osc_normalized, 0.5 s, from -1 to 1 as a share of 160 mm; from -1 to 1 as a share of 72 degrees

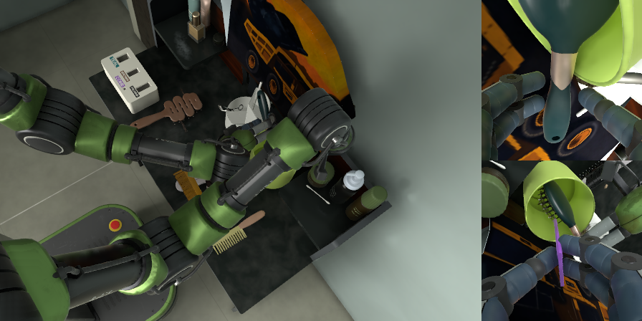R 613 -171 274, 3 35 -94, -78 60 20, 0, tips 0 -9 145, 12 5 146, -12 4 145. L 622 -43 150, 91 21 -36, -42 58 -70, 29, tips 0 24 146, 12 -23 147, -12 -22 147. Base. Camera 251 -350 1030, 28 27 -92, 82 -57 8

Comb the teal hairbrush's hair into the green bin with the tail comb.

[-0.002, 0.002, 0.002, 0.000, 0.000, 0.000, 1.00, 0.000, 0.000, 0.000, 0.000, 0.000, 0.000, 0.000, 0.000, 0.000, 0.005, 0.004, -0.003, 0.000, 0.000, 0.000, 0.53, 0.000, 0.000, 0.000, 0.000, 0.000, 0.000, 0.000, 0.000, 0.000, 0.000, 0.000, 0.000]
